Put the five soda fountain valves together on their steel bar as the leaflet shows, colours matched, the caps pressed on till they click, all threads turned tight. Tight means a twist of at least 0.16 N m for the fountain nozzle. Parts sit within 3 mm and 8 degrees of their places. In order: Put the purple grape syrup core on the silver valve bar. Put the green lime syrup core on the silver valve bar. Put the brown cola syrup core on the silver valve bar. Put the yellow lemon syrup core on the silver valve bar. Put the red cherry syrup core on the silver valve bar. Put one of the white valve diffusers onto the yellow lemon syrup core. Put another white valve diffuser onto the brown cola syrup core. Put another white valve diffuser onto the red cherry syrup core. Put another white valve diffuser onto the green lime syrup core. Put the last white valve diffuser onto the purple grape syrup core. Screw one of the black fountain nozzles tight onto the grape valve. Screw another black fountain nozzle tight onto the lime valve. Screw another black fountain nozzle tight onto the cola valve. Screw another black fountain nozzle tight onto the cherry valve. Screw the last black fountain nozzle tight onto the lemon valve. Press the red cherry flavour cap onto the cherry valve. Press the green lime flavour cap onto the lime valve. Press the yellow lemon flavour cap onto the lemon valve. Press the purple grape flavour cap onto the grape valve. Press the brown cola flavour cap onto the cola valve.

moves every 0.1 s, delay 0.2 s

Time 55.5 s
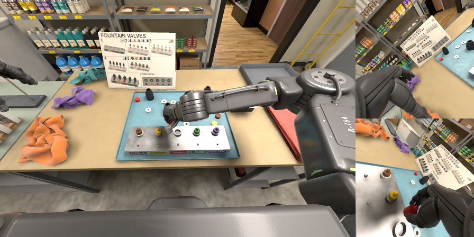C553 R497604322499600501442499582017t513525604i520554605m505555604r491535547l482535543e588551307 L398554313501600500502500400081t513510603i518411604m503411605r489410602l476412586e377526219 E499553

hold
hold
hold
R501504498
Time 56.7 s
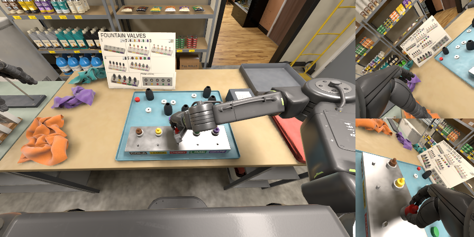C553 R501612320500600500442500582017t512525604i520554605m505555604r491535547l482535543e590556305 L398554313500600500502500400081t513510603i518411604m503411605r489410602l476412586e377526219 E499553

R501501499
hold
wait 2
Rt502510498i499495499m500495499
Rt501503500i500498500m500498500
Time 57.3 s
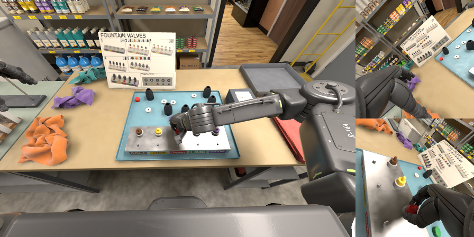C553 R501613320500600500442500582017t512525604i520554605m505555604r491535547l482535543e590557305 L398554313500600500502500400081t513510603i518411604m503411605r489410602l476412586e377526219 E499553

Rt500499500i500501500m500501500
R501499499i500501500
R501495499t500499500i500502500m500502500
R501489501t500498500i500503500m500502500
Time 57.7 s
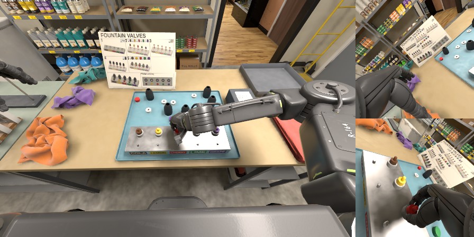C553 R501613320500600500442500582020t512523604i520555605m505557605r491535547l482535543e590557305 L398554313500600500502500400081t513510603i518411604m503411605r489410602l476412586e377526219 E499553

R500480510500501500500t500494500i500506500m500506500r500500501l500499501
R498474521500502500500t500488500i500511500m500511500r500500503e496480503
R496479540500504500500t500488500i500511500m500510500r500499503l500499502e491482505
R494487556501506500500m500507500r500499505l501498503e487489507
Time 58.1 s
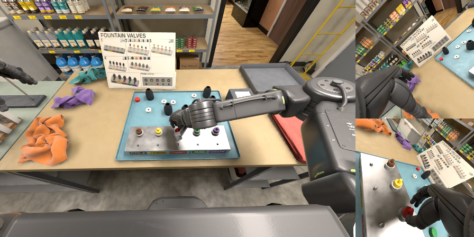C553 R500607323500600499443501582033t512517604i520562605m506564605r491535549l481535544e589553306 L398554313500600500502500400081t513510603i518411604m503411605r489410602l476412586e377526219 E499553

R493495567501507500500t500496500i500504500r500499504l501499504e482496509
R493498570501507500500r500500504e478500510
R493499571501508501500r500500502l500500503e473502511
R493499570501508501500e470502511
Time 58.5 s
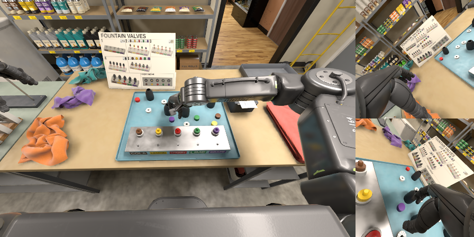C553 R498604345501600499449501586049t512509604i520570605m506570605r491534554l482533548e584551308 L398555313500600500502500400081t513510603i518411604m503411605r489410602l476412586e377526219 E499553

R493501565501507501500r500500501
R494503557501506500500
R496508542501505500500
R498512527
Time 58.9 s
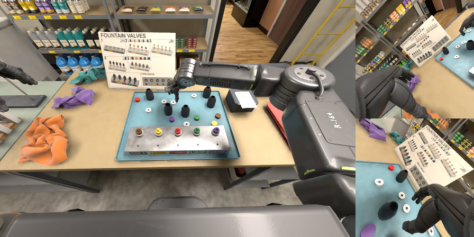C553 R496605368500600498457502590049t512509604i520570605m506570605r491534555l482533550e572552312 L398554312500600500502500400081t513510603i518411604m503411605r489410602l476412586e377526218 E499553

R500511513
R501508505
hold
hold
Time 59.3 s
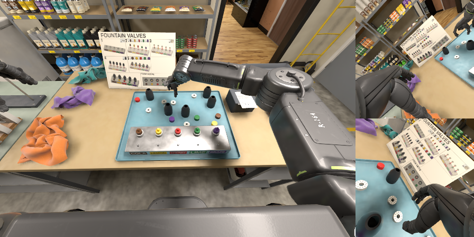C553 R495608375500600499459501591049t512509604i520570605m506570605r491534555l482533550e567554313 L398554312500600500502500400081t513510603i518411604m503411605r489410602l476412586e377526218 E499553

hold
R500515499t500503500i500497500m500497500
R501530499t500505500i500495500m500495500
R501542499t500505500i500495500m500495500e495520498
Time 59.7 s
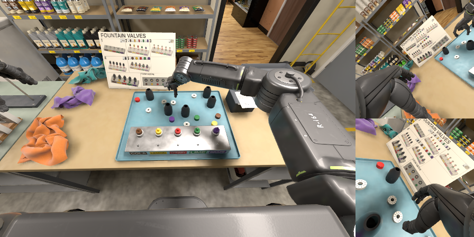C553 R495610376500600499459501591048t512509604i520570605m506570605r491534555l482533550e567555313 L398554312500600500502500400081t513510603i518411604m503411605r489410602l476412586e377526218 E499553

R501543499t500502500i499499500m500499500e493521498
R501534498t501506500i499497500m500497500r500500499l501500499e493517499
R500523498t500501500i500499500m500499500r500499500l501500500e494512499
Rt500506499i500496499m500496499r500500499l500500499
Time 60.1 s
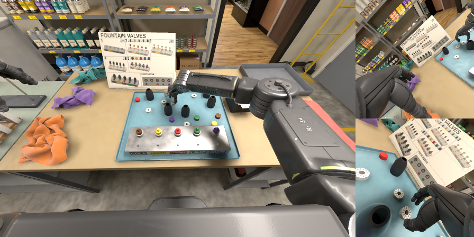C553 R495623376500600499459501591040t512513604i520566605m506566605r491534555l482533550e566561313 L398555312500600500502500400081t513510603i518411604m503411605r489410602l476412586e377526218 E499553

R501504499t500499500i500499500m500499500r500500501l500500501
hold
Ri500501501m500501501
hold
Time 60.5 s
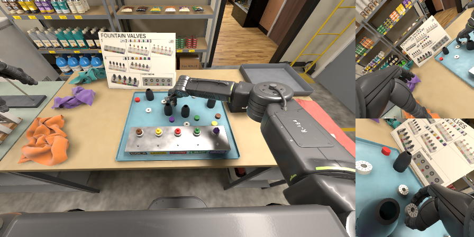C553 R495628376500600499459501591036t513515604i520563605m506563605r491534556l482533550e564564313 L398555312500600500502500400081t513510603i518411604m503411605r489410602l476412586e377526218 E499553

hold
Rt500503500i500497500m500497500
Rt500505500i500494500m500495500
Rt500505500i500494500m500495500
R501499499501501500500t500505500i500494500m500495500
Rt500504500m500496500
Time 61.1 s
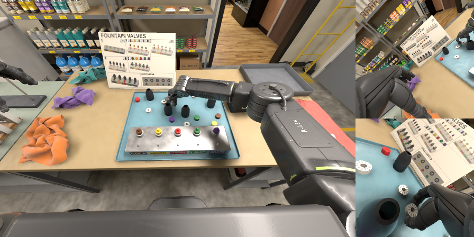C553 R495627376500600499459501591027t513519604i520559606m506559605r491534556l482533550e565564313 L398555312500600500502500400081t513510603i518411604m503411605r489410602l476412586e377526218 E499553

R501498499500500500500t500503499i500497499m500498499r500500499l500500499
R501494499t501509498i499495498m500497498r500500498l500500498
R501488499t501514496i499493498m499494498r500500497
R501476498t501514496l501500498
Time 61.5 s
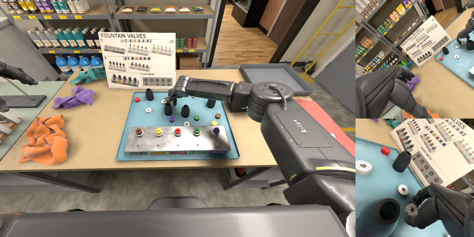C553 R495627376501600500459501591023t513521604i520556605m506556605r491534555l482533549e565564313 L398555312500600500502500400081t513510603i518411604m503411605r489410602l476412586e377526218 E499553

R501464497t501514496i499492498m500494498r500500498l501501498
R499450490500499500500i499491498r500500498
R495445479500498500500r500500498l500500498e512471500
R491453462500496500500r500500498l500500498e514473499
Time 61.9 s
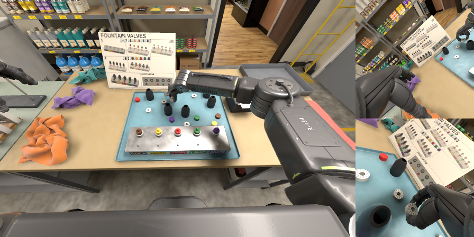C553 R495616375500600500459500591021t513522604i520556605m505555605r492534552l483534547e567558313 L398555312500600500502500400081t513510603i518411604m503411605r489410602l476412586e377526218 E499553

R487468446500494500500e516481497
R485484436500493500500r500500498l500500498e513489497
R484494431499493500500e508494498
R484499430499493500500e502498500
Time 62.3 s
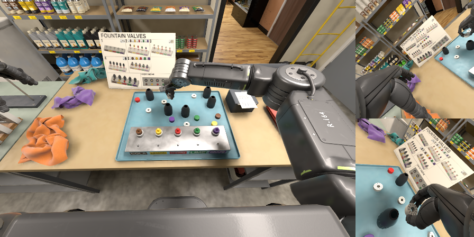C553 R490603359500600501454499589021t513522604i520556606m505555605r492534550l482534545e573550312 L398555312501600500502500400081t513510603i518411604m503411605r489410602l476412586e377526218 E499553

R484500430499493500500r500501498l500501499e498500501
R485500434499493500500e493500502
R486500440499494500500e490494503
R489500452499495500500e487486503 Le500500501
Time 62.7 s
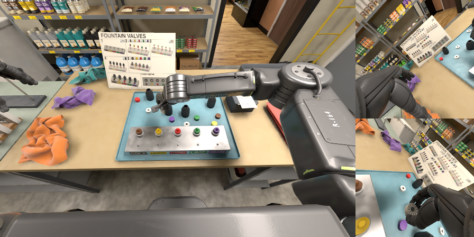C553 R484602335500600501447499585021t513522604i520556606m505555605r492534548l482534543e573550312 L398555312501600500502500400081t513510603i518411604m503411605r489410602l476412586e377526219 E499553

R492500465499496500500e488485502
R496501478e492491501
R498500487e496498501
hold
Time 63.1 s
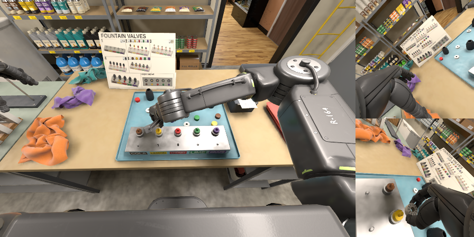C553 R481602322500600501443499582021t513522604i520556606m505555605r492535548l482534543e569545313 L398554313500600500502500400081t513510603i518411604m503411605r489410602l476412586e377525219 E499553

R500499497499499500500
hold
hold
hold
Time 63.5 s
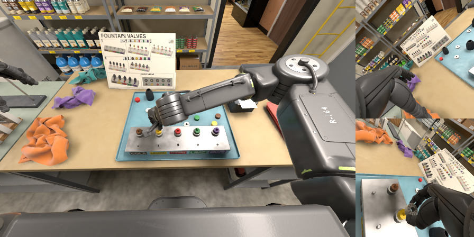C553 R481603320500600500442500581021t513522604i520556606m505555605r492535548l482534543e569546313 L398555313500600500502500400081t513510603i518411604m503411605r489410602l476412586e377525219 E499553

R501504499
R502509499
R502512499
R501511500
R501511499t502514496i498490497r500501499l500501499
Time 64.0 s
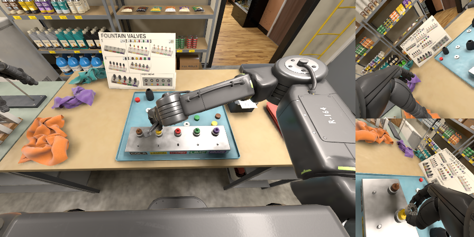C553 R481605320500600499442501581021t513522604i520556606m505555605r492535548l482534543e569548313 L398555313500600500502500400081t513510603i518411604m503411605r489410602l476412586e377525219 E499553

R501511499
R501509499
R501506499
hold
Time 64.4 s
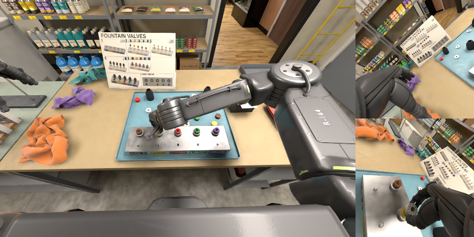C553 R481609320500600499442501581021t513522604i520556606m505555605r492535547l481535542e568550313 L398555313500600500502500400081t513510603i518411604m503411605r489410602l476412586e377525219 E499553

R501501499
hold
hold
Rt501507499i499495499m500498500
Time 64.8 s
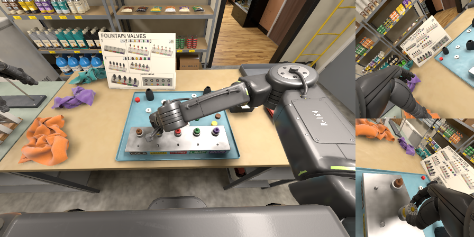C553 R481610320500600500442500581021t513522604i520556606m505555605r492535547l481535542e568551313 L398555313500600500502500400081t513510603i518411604m503411605r489410602l476412586e377525219 E499553

Rt500501500i500500501m500499500
Rt500499500i500501500m500501500
R501499499t500499500i500501500m500502500
R500495500t500498499i500502499m500502499
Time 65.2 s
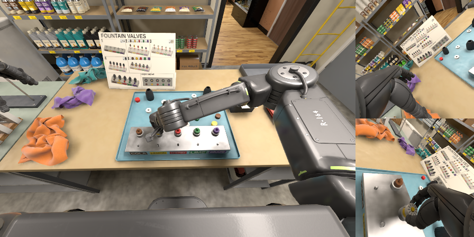C553 R481610320500600500442500581023t513521604i520557606m505556605r492535547l481535542e568551313 L398555313500600500502500400081t513510603i518411604m503411605r489410602l476412586e377525219 E499553

R499489502t500498500i500503500m500503500
R495482512t500492500i500509499m500508500r500500502l500499503
R489479524t500489501i500512500m500512501r500499503l500499502
R481483541r500498506l500499504e484488502
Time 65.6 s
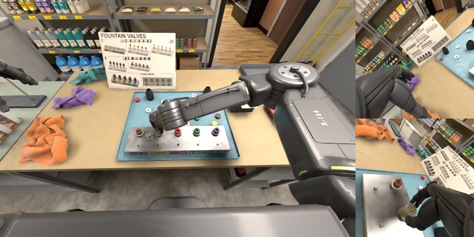C553 R480608321500600499442501581029t513518604i520560606m505559605r492535547l481535542e568549313 L398555313500600500502500400081t513510603i518411604m503411605r489410602l476412586e377525219 E499553

R475491555i500504500m500505500r500499505l501498503e475494503 Le500500501
R471496564r500500503l501499504e467501504
R470498566r500500502l501499503e463505503 Le499499500
R473503561r500500502e462509501
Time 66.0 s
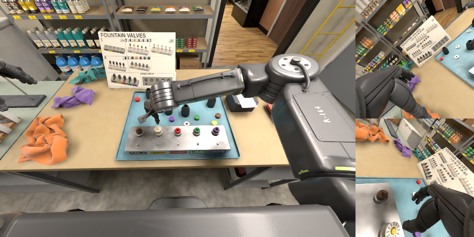C553 R474602333501600499442501581049t513509605i520570606m505570605r492534552l482534546e563546314 L398554313500600500502500400081t513510603i518411604m503411605r489410602l476412586e377525219 E499553

R477506553
R483511538502501501500l500500501
R490515523
R497513511
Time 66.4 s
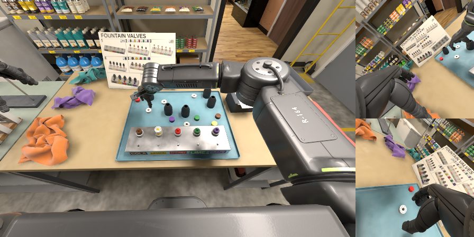C553 R464604357501600498442502581050t513508605i520570605m505570605r492534555l482533549e547550314 L399555312500600500502500400081t513510603i518411604m503411605r489410602l476412586e377526218 E499553

R500509504
hold
hold
hold
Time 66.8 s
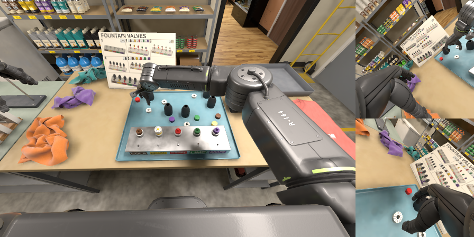C553 R462609361500600499442501582050t513508605i520570605m505570605r492534555l482533550e545553314 L399555312500600500502500400081t513510603i518411604m503411605r489410602l476412586e377526218 E499553

hold
R501515499t500504500i500495500m500495500
R501530499
R501542499t500504500i500495500m500495500
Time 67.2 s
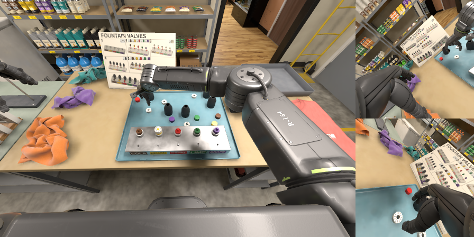C553 R462610362500600500442500582048t513509605i520569605m505569605r492534555l482533550e545554314 L399555312500600500502500400081t513510603i518411604m503411605r489410602l476412586e377526219 E499553

R501543499t500504500
R501534499i500498500m500498500
R502523498t500501500i500499500m500499500
R501510498t500501500
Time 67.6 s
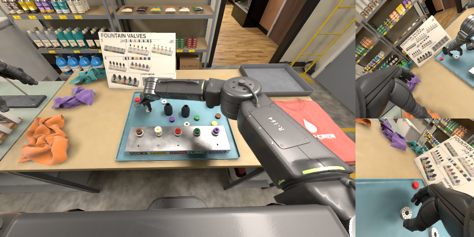C553 R462625362500600500442501582038t513514605i520564605m505564605r492534555l482533550e543562313 L399555312500600500502500400081t513510603i518411604m503411605r489410602l476412586e377526218 E499553

hold
R501500499
hold
hold
Rt500504500i500497500m500497500
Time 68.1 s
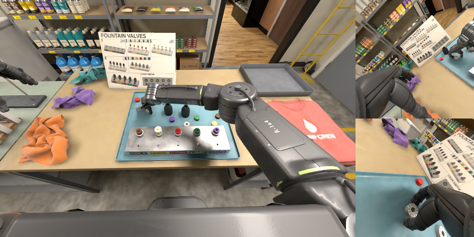C553 R462628361500600500442500582036t513515605i520564605m505563605r492534555l482533550e543564313 L399555312500600500502500400081t513510603i518411604m503411605r489410602l476412586e377526219 E499553

Rt500506500i500495500m500495500
Ri500495500m500495500
Rt500506500i500495500m500495500e499506499
Rt500504499i500498500m500499500
R501498499t500509498i500496499m500496499r500500499l500500499e501510498
R501494499t501514496i499493498m500494498r500500497l500500498e501504499
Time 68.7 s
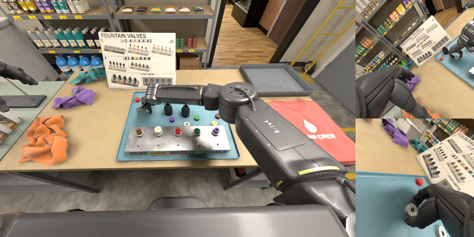C553 R462627361500600500442500582025t513520605i520558606m505558605r492534555l482533550e543565312 L399555312500600500502500400081t513510603i518411604m503411605r489410602l476412586e377526219 E499553

R501488499t501515496i499492498m500493497l501500498
R501477499i499492498m500493497l501500498
R501465498r500500498l501500498
R501453492i499492498m500494498r500500498l500500498
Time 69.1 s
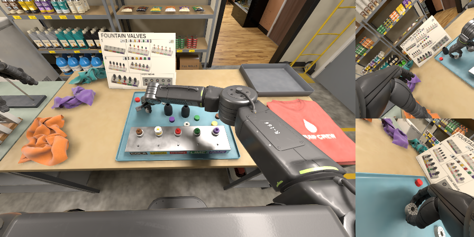C553 R462625361500600500442500582021t513523604i520557605m505556605r492534552l483533548e544565313 L399555312500600500502500400081t513510603i518411604m503411605r489410602l476412586e377526218 E499553

R500446482t502514496r500500498l500500498e510470505
R500453464e514471504
R499466449r500500498l500501498
R499482438e509482502
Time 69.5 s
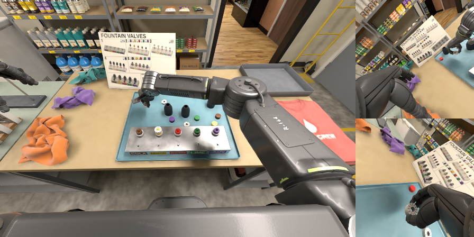C553 R462609358500600500442500582021t513523604i520557605m506556604r492534550l482533546e548556314 L399555312501600500502500400081t513510603i518411604m503411605r489410602l476412586e377526218 E499553

R498492434e504487501 Le500499501
R499499436r499501499l500501499e500492500
R499500442e496492500
R500501453e494492500
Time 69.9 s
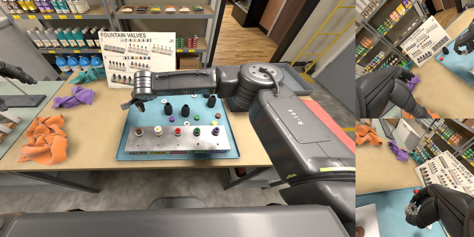C553 R461602340500600501442499582021t513523604i520557605m506556604r492534549l482534544e550551315 L399554312501600500502500400081t513510603i518411604m503411605r489410602l476412586e377526219 E499553

R500500465e492486499 Le500500501
R500500478r500501499l500501499e493485499
R500500487e494488499
Re495492499
